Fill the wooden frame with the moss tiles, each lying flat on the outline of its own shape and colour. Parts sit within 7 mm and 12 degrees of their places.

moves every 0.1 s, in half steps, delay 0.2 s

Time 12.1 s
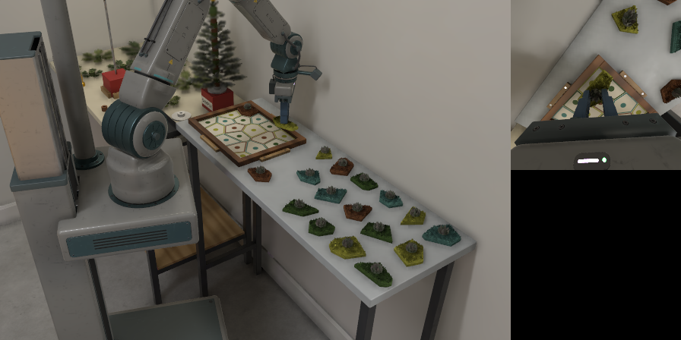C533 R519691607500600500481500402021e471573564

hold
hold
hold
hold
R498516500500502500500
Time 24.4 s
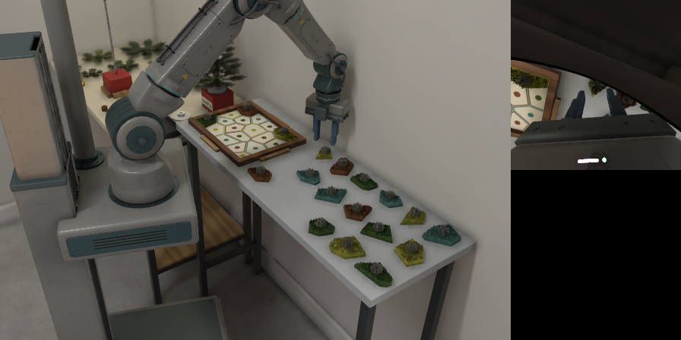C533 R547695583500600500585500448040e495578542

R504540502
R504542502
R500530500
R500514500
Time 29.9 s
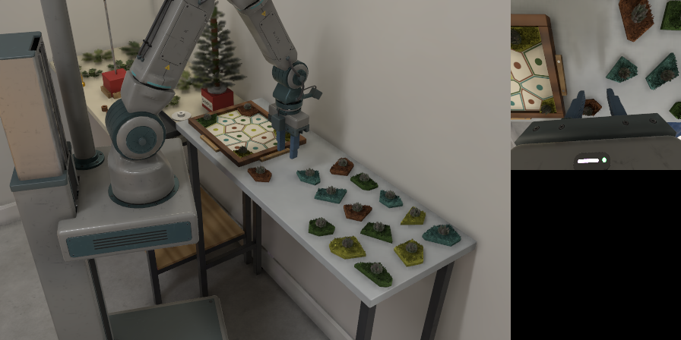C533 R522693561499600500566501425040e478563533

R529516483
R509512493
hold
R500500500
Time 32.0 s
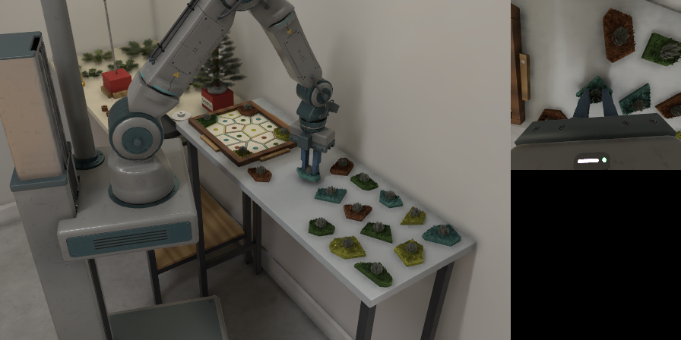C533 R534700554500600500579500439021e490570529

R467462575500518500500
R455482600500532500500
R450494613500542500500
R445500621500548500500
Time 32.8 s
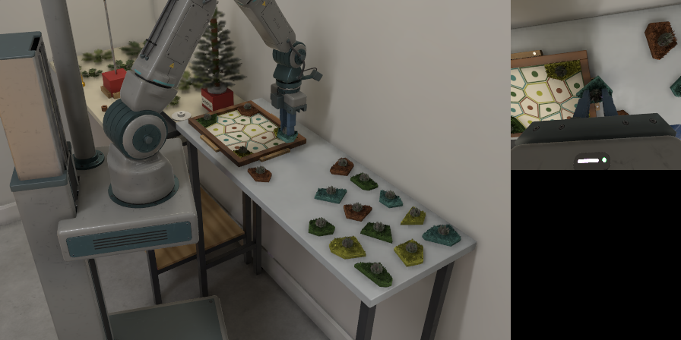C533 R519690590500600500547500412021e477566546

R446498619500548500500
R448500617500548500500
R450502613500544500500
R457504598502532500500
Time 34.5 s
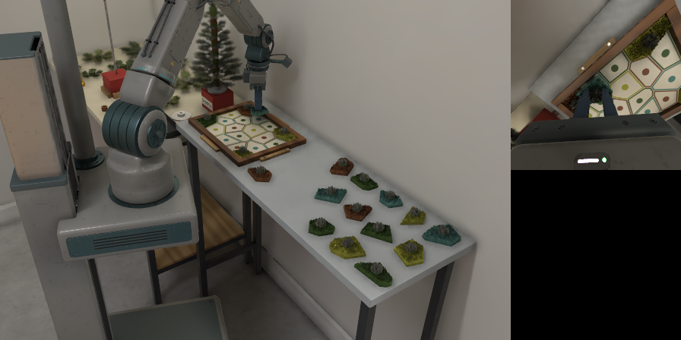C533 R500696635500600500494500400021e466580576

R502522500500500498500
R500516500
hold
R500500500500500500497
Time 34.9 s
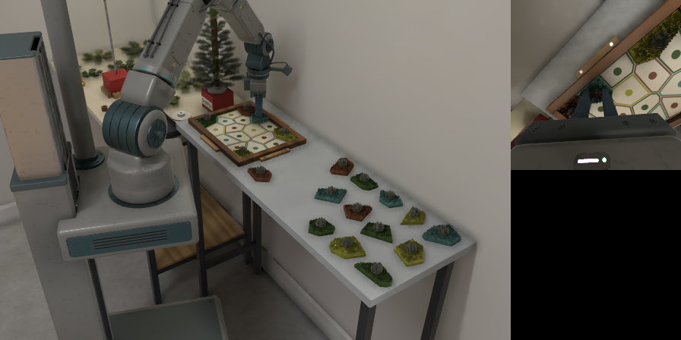C533 R501702635500600500494500400021e467584578

hold
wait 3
R500500500500500500509
R500496500
R500484500
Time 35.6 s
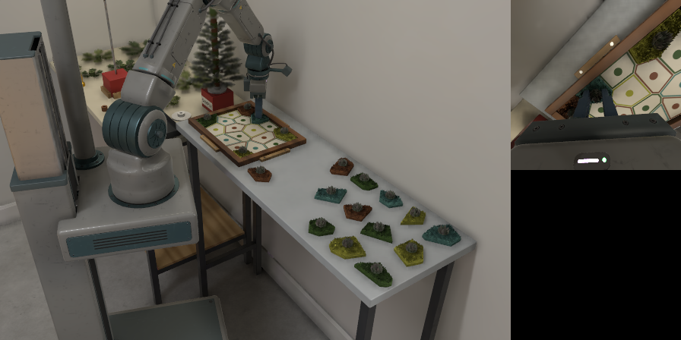C533 R501702635500600500494500400021e467584579

R502470498
R511458487
R525456470500498500510
R549468441500494500500
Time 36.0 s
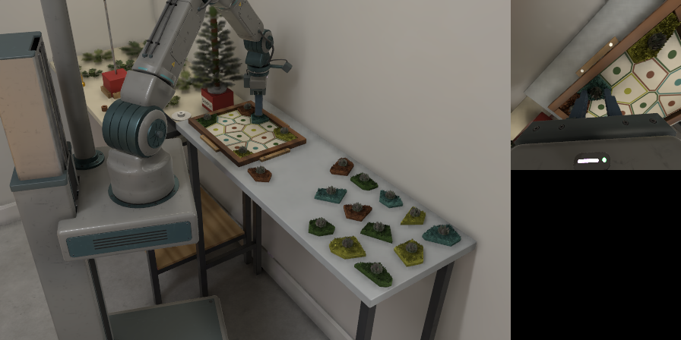C533 R501698635500600500494500400030e467582578

R567484414500490500500
R581496398500488500500
R587498394500486500500
R589500392498486500500
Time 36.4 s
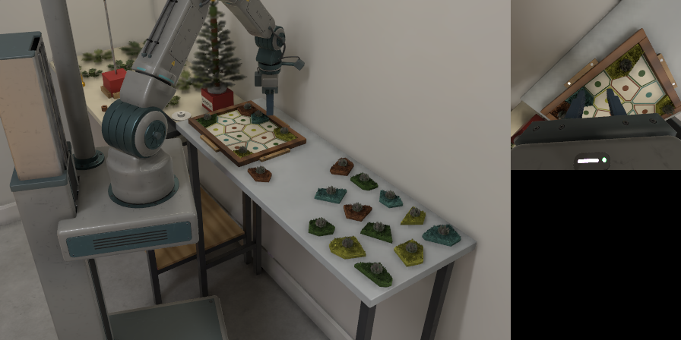C533 R511693622501600500499500400040e470577570

R589500392498484500500
R587500390498484500500
R587500390500484500500
R587500392500486500500
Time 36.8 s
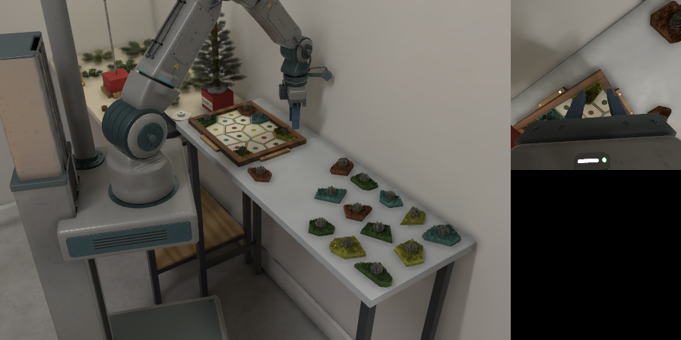C533 R529693600500600500509500400040e479574558

R589500392500486500500
R589500392498484500500
R587500392498484500500
R585500394500486500500
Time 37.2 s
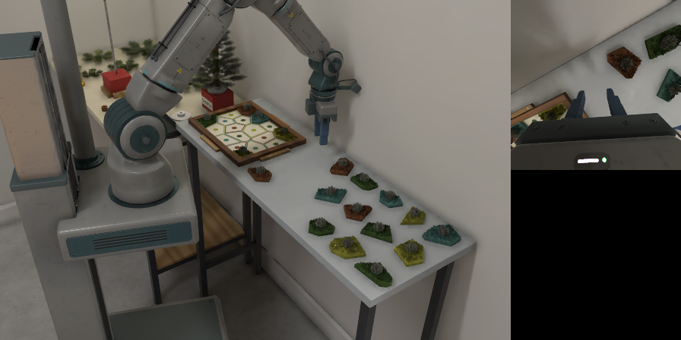C533 R546693578500600500519500402040e488574546

R583500398500486500500
R574504409500490500500
R558508429500494500500
R536514455
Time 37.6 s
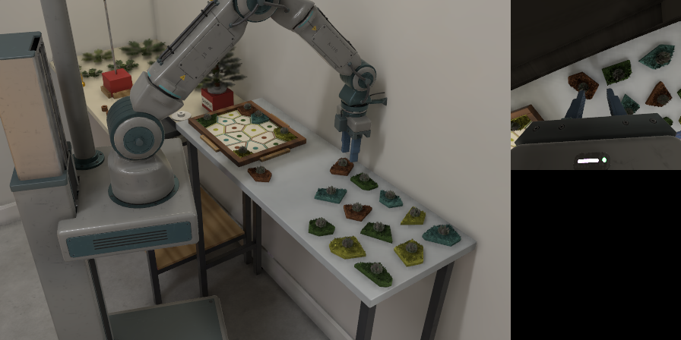C533 R563693556500600500530500405040e497577535

R520516476500498498500
R507512491
R504504498
hold
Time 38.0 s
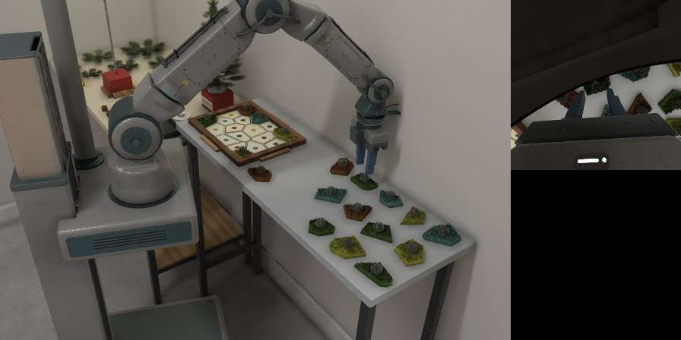C533 R569696548500600500532500405040e503582529

hold
hold
R500518500
R502538502
R502544502
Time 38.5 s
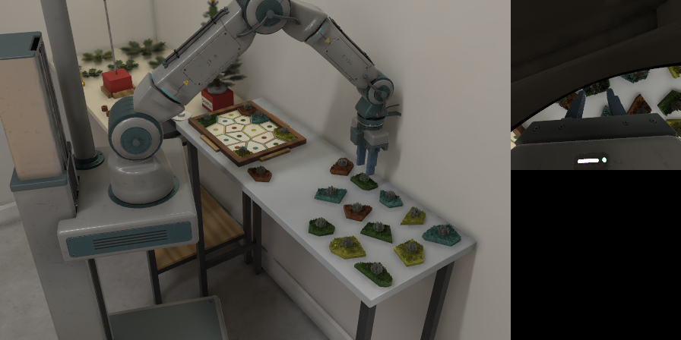C533 R570696548500600500532500405040e503582529

R502530502
R500514500
R500504500500500500478
R500500500
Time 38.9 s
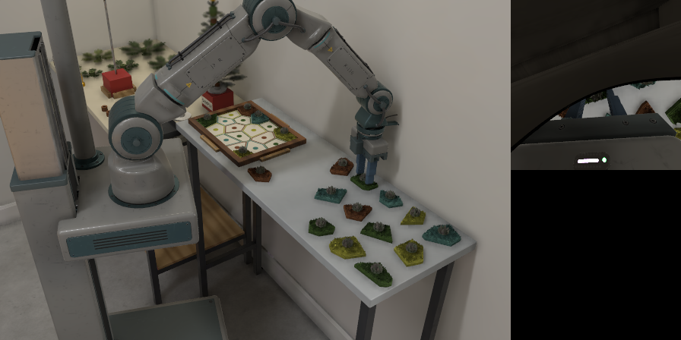C533 R570703548500600500532500405040e506586530

hold
hold
R500498500
R500486500
R498468502
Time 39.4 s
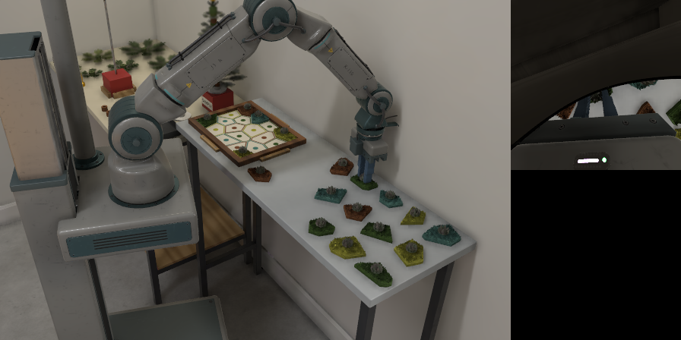C533 R570703548500600500532500405021e506586530

R491448509
R480438522
R458446550
R436466574
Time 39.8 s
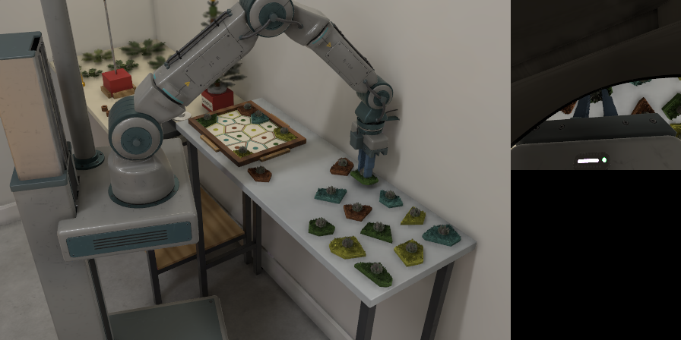C533 R569698549500600500532500405021e504583530

R420486595500498502500
R413494604
R409500608500498500500
R407500609500498500500
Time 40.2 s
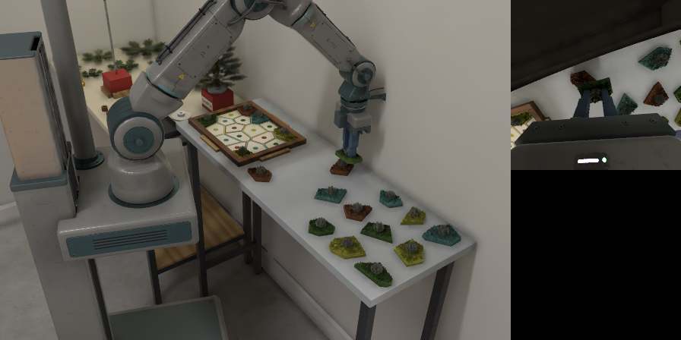C533 R558690562500600500532500405021e495576535

R409500608
R409500608500498500500
R409500608500498500500
R409500608
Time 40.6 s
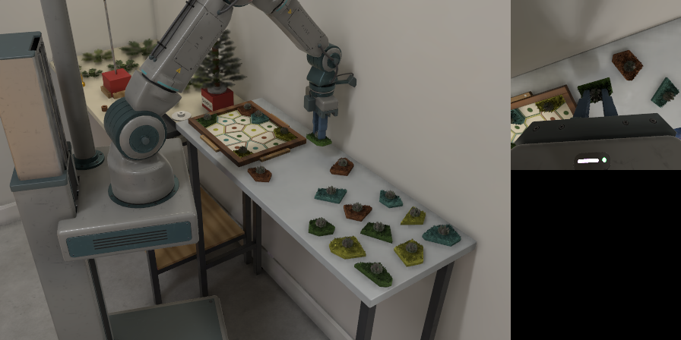C533 R540690584500600500533500406021e486573546

R411500606500498502500
R413500602
R424504589502498500500
R438508574
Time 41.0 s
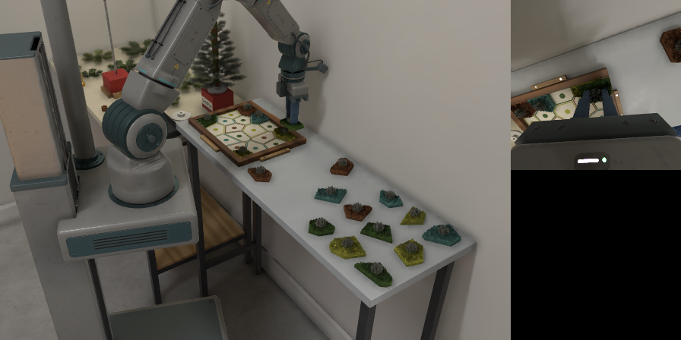C533 R522690606500600500534500406021e478573557

R460514548
R478516526
R493510509
hold
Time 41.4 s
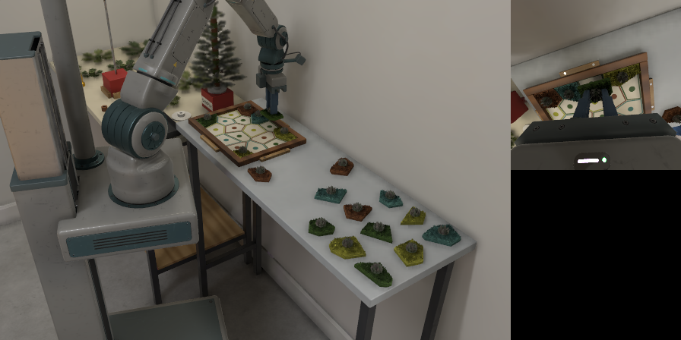C533 R510692622500600500535500406021e473575566

R500500500
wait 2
R500516500
R500532500
R502540500498498500500
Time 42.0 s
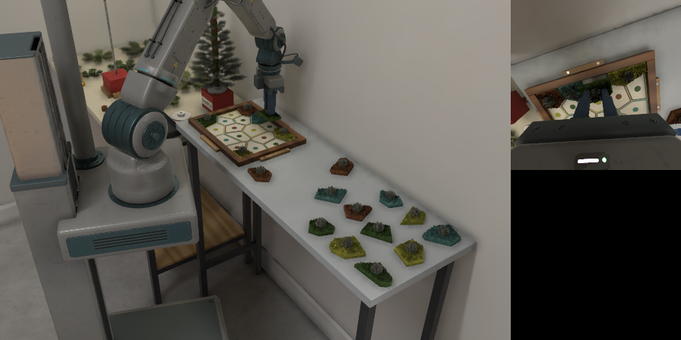C533 R509693623500600500535500406021e473576567

R502532500
R502526500500500500500
R502518502
R502512500
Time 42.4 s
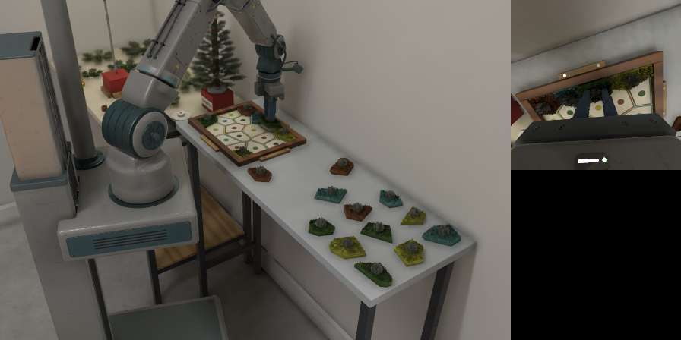C533 R509700623500600500536500407021e475580570

R500504500
hold
hold
R500500500500500500509
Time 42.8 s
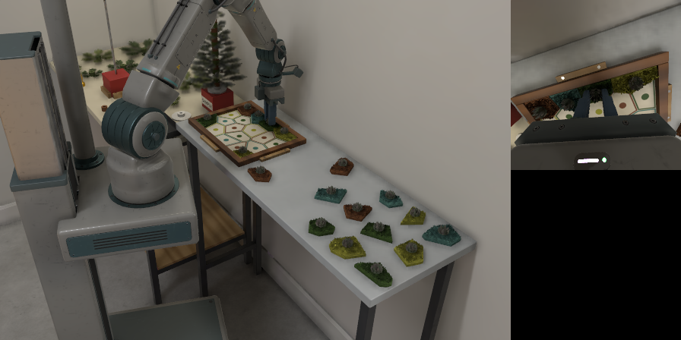C533 R509702623500600500536500407021e476581570

R500496500
R500484500
R502470496
R511458485
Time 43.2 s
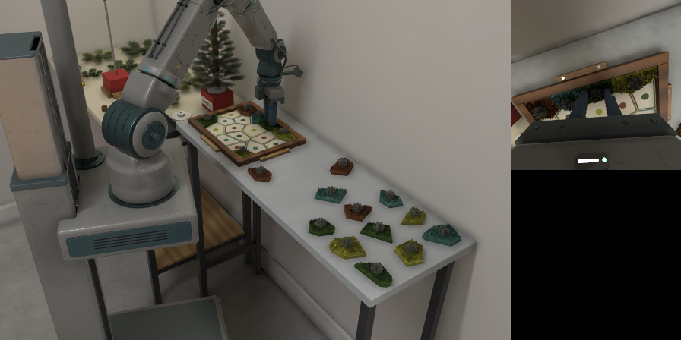C533 R509702623500600500536500407030e476581570

R525456468500500500510
R547468440500498500500
R567484414500496500500
R579496395498494500500
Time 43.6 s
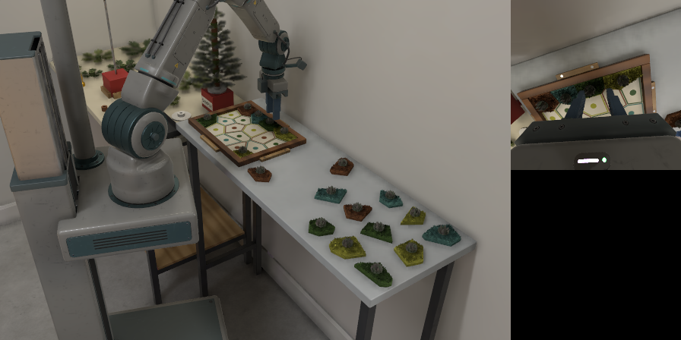C533 R512694619500600500536500407040e475577566

R585498390500494500500
R584500388500494500500
R586500388500494500500
R586500388498494500500
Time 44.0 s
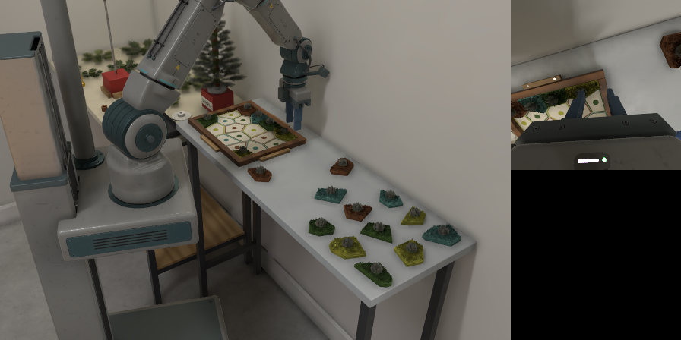C533 R528693598500600500539500408040e481573555

R587500390498494500500
R584500388500494500500
R584500388500492500500
R586500388500494500500
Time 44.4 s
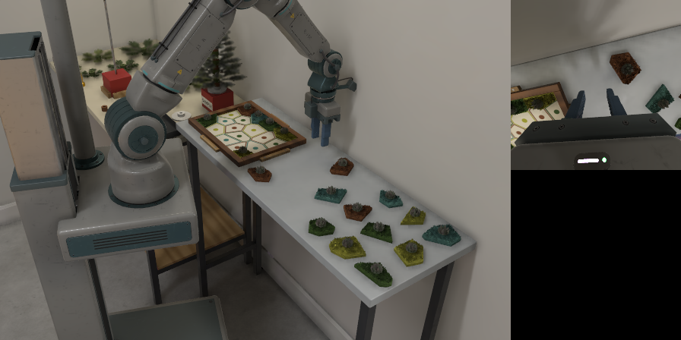C533 R545693576500600500543500410040e489573543

R587500390500494500500
R584500388500494500500
R584500388500494498500
R585500390498494498500
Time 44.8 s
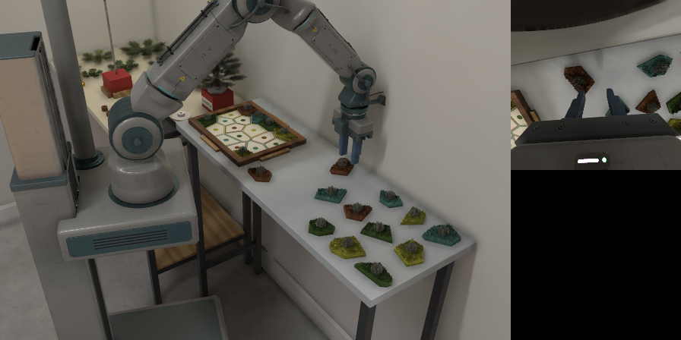C533 R562693553499600500547501412040e497577531

R587500390498494500500
R585500390500494500500
R581500394500494500500
R570502407
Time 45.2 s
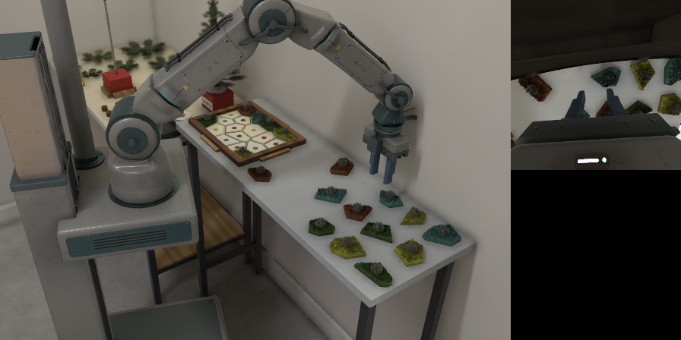C533 R579693530499600500551500414040e506583520

R558508427500498498500
R538514452500498498500
R520516474
R507512491
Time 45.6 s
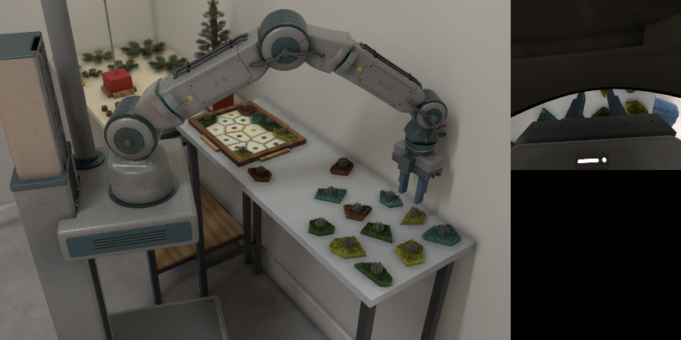C533 R592694512500600500553500415040e513593510

hold
hold
hold
R502520502
R506538503
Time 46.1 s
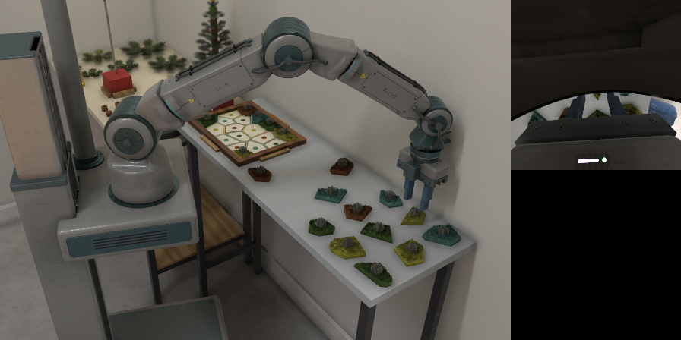C533 R593696510500600500554500416040e515596508

R506544501
R502530502
R498516500
R500506500500500500478
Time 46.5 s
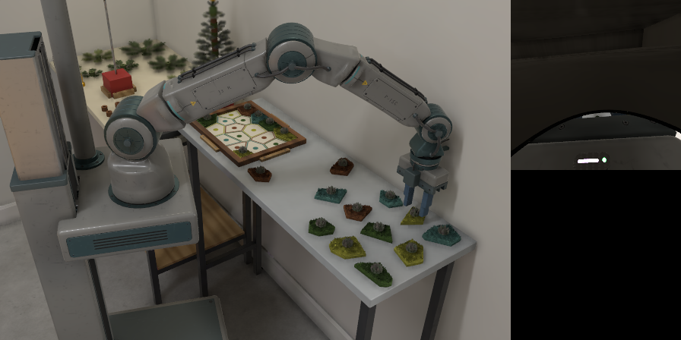C533 R594701511500600500554500416040e517600508

hold
hold
hold
R500496500
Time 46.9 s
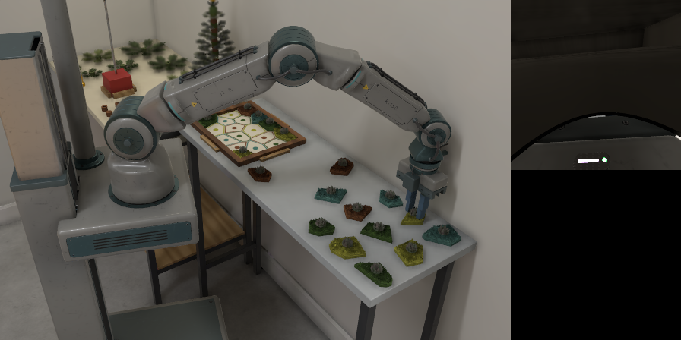C533 R594704511500600500554500416021e517601508

R500486500
R498470502
R491450509
R480438522
R460444546500502500500
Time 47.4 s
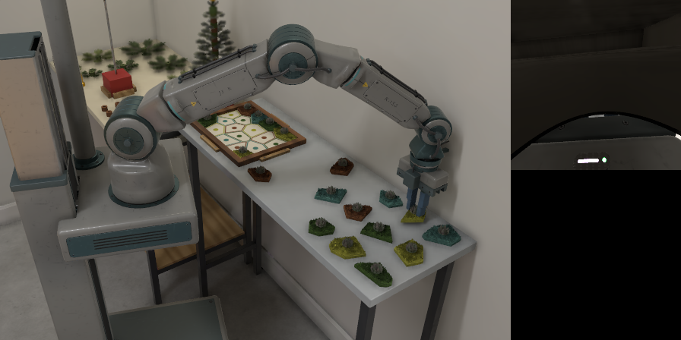C533 R594701511500600500554500416021e517600508

R440464568500506500500
R421484587500508502500
R410494596500508502500
R407500601500508500500
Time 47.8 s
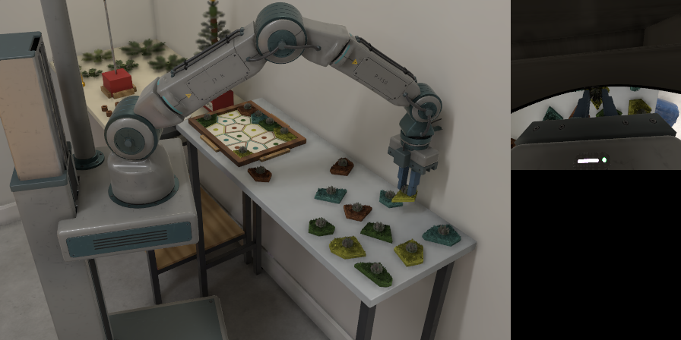C533 R589691517500600500553500415021e510589512

R407500601502510500500
R409500603502510500500
R411500600500510502500
R409500603500510502500
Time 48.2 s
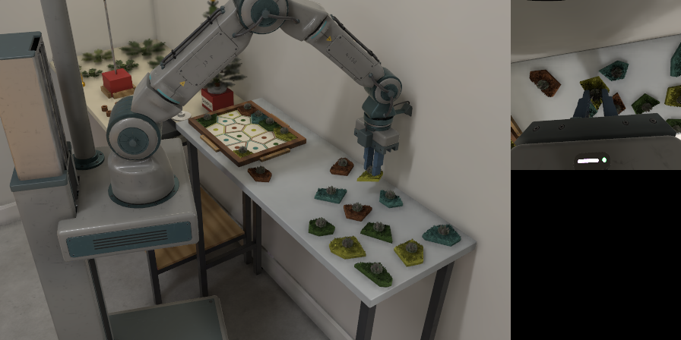C533 R571690536501600500548499412021e500578523

R409500603500510500500
R409500601500508500500
R409500601500508500500
R409500601500510502500
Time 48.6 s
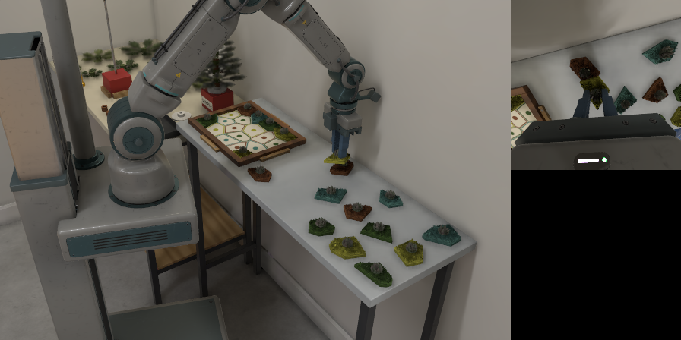C533 R553690557500600500541500409021e491572533

R407500603500510502500
R409500603502510500500
R409500601502508500500
R409500601500508500500
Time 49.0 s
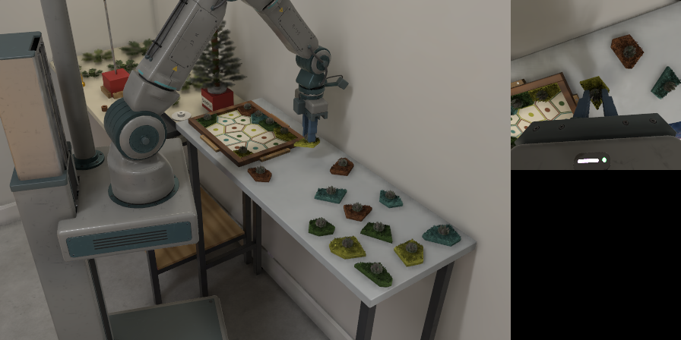C533 R533690581500600500535500406021e482569544

R409500601500510500500
R409500603500510500500
R409498601502510500500
R409500601500508502500
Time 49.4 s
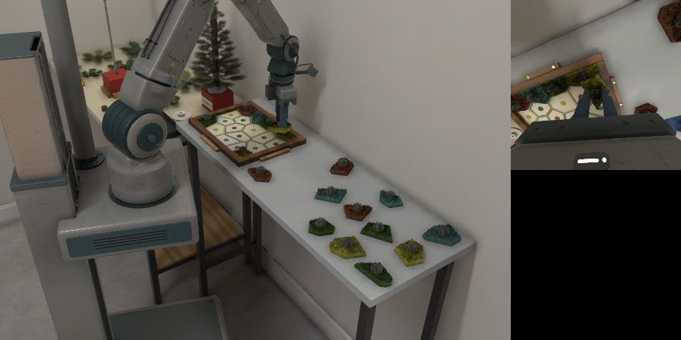C533 R515690601500600500528500404021e474569555

R409500601500508502500
R411500600500508500500
R412500596502508500500
R423504583502506500500
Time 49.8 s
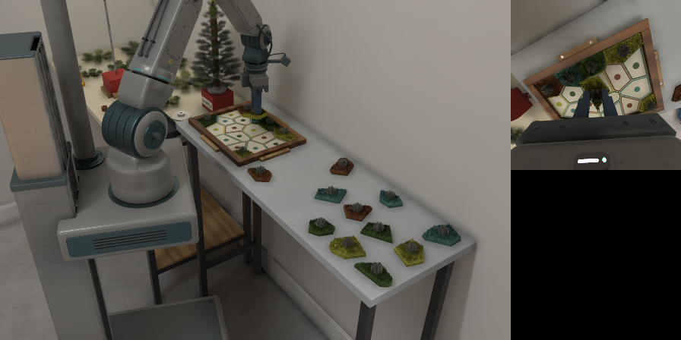C533 R497690622499600499522500403021e465571566

R440508566502504500500
R462512542
R480514522500502500500
R493510509
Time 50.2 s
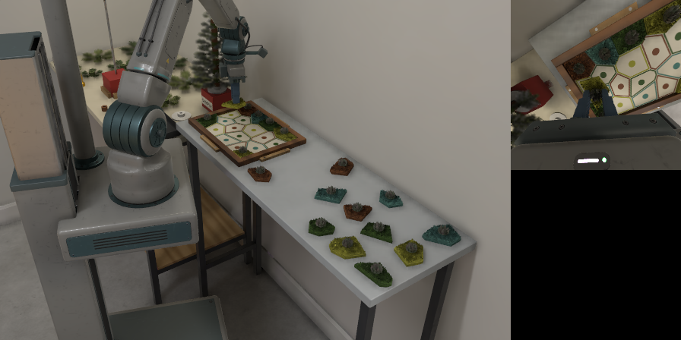C533 R483691638500600500518500402021e458576575

hold
R500500500
hold
hold
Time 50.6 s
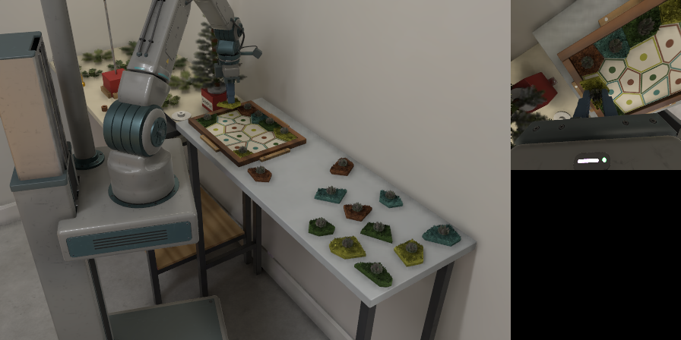C533 R478693643500600500517500401021e457578578

R502516500
R502532500
R502540500
R500532500
R498526500
